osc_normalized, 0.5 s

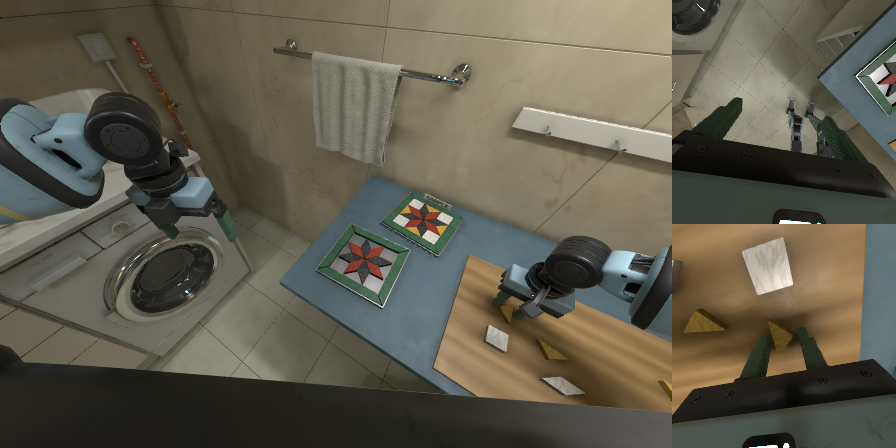R 406 -398 811, -1 0 -100, 53 85 0, 40. L 432 286 1011, 0 0 -100, 0 -100 0, 110. Base. Camera 172 5 1352, 66 4 -75, 7 -100 0

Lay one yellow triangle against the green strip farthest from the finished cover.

[0.000, -0.002, -0.008, 0.000, 0.000, 0.000, 0.57, 0.000, 0.000, 0.000, 0.000, 0.000, 0.000, -1.00, 0.000, 0.000, 0.000]
